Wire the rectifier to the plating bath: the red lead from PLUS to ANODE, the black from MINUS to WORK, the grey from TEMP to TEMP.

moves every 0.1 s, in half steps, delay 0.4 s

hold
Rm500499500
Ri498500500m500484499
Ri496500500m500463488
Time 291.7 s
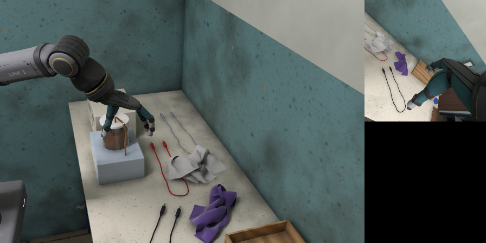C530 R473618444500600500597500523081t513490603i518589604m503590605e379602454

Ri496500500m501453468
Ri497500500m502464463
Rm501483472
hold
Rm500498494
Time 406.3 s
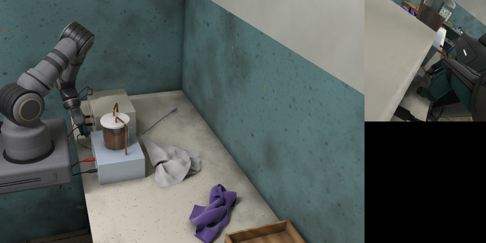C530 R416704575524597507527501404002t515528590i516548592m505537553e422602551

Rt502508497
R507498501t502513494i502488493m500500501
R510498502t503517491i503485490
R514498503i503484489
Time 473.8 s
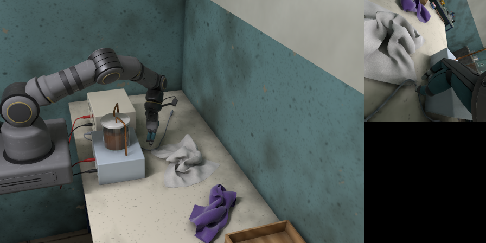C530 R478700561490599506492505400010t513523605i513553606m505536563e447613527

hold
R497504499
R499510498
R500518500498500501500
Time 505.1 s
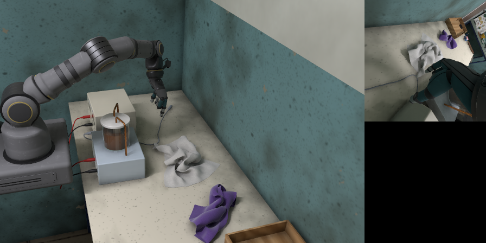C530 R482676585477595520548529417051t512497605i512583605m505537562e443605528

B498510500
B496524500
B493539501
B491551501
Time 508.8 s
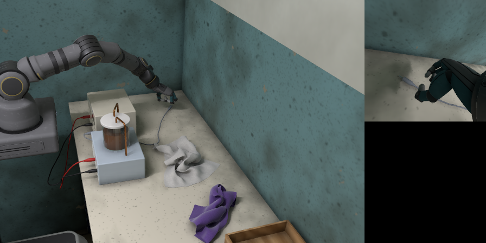C530 R491701639509596528594501466013t514521590i514556591m505536561e425619573

hold
R501506508t500502500i500498500
R505514517500502500500t500501500i500499500
R507526527t500504499i500496499m500500498
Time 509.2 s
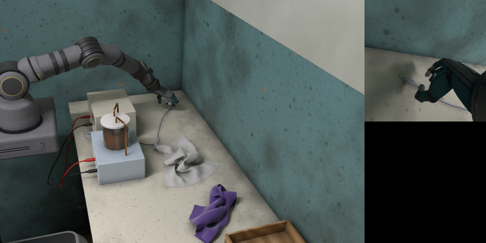C530 R492703639510595530595501467015t514520590i514559591m505537563e425620573

R510532533t500501500i500499500m500499500
R507534527t500503499i500497499m500500499
R506532519t500500501i500499501m500500501
R503528507t500501500i500498500
R502522504t501504499i501495499m500500498
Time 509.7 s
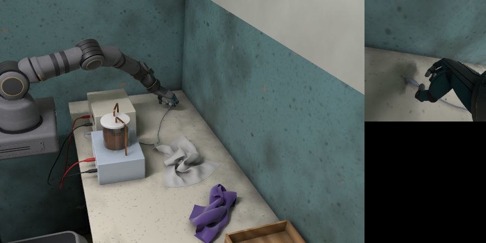C530 R492704641510595530594501467013t514521590i514557591m505537563e425624575

R500514500t501500500i500501500m500500501
Rt500499501m500500501
Ri499503501m500500501
Rt500501501i500498501
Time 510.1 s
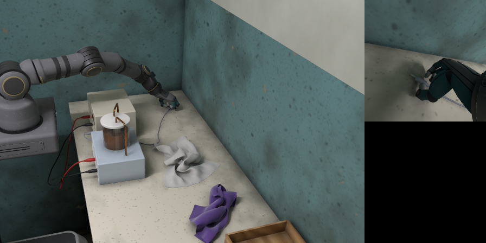C530 R493710645510595530594501467009t514524590i515555591m505537562e423631580

Rt500504501i500496501
Rt500504500i501495500
Ri501495500
Ri501495500
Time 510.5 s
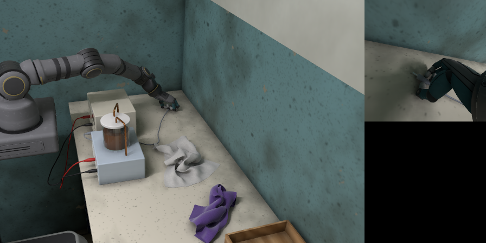C530 R493712646510595530594501467008t515525590i515555591m505537562e423633580

Rt500498499i500499499
Rt500502498i500497498m500500498
Rt501506496i501494496m500500497
Rt501507497i501493497
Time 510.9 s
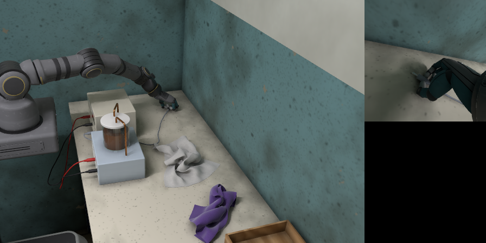C530 R493712646510595530594501467003t515528590i515550592m505536562e423633580

Rm500500497
Rt500504500i500497500
Rt500503500i500498500m500500497
hold
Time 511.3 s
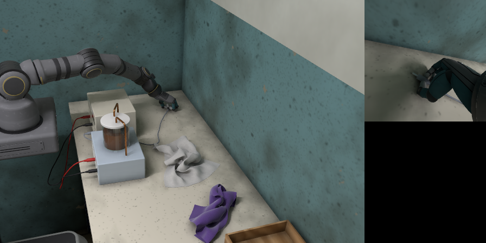C530 R493712646510595530594501467002t515528589i516548590m505537560e423633580

Ri501496498m500500497
Rt501505498
R501494497t501507497i501494497m500500498
R501480497i501493497m500501498
R499460494500502500500i501494497
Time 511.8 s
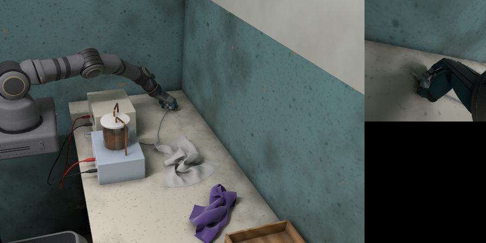C530 R493712646510595530594501467002t515528590i515548591m506537557e423633580

R497444482499508498500t500503499i500497499
R493430464500514500500
R488420442498522501500
R484414426499528503500
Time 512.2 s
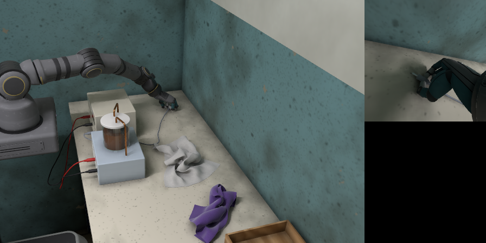C530 R493711646510595530594501467001t515529590i515548591m506537554e423632580

R482410416499532503500t501504498i501496497
R480412411499534503500t501505498i501495497
R479414409496536502500t500506497i501494496
R475420404496536502500t500507497i501493497
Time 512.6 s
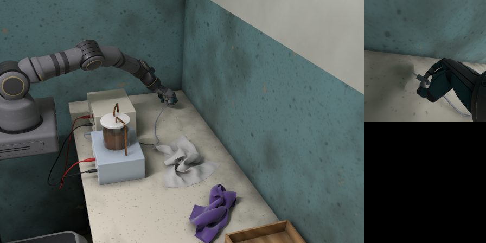C530 R492702641512595529592500461002t515528590i515548592m506538553e424622576

R473426401497536503500t501508496i502493496
R468438394497536503500
R466448390497536503500t501509496i501492496
R463460387497536503500
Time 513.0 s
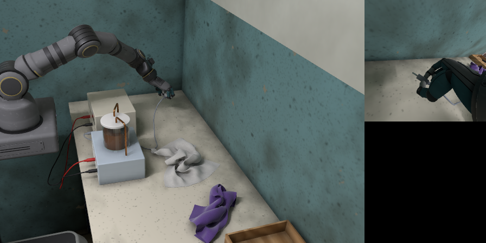C530 R490688628516595526584501445002t515528590i515548591m506538553e423608568

R460468385497534503500
R459476387498532505500
R460482395498530505500
R467488412497524503500
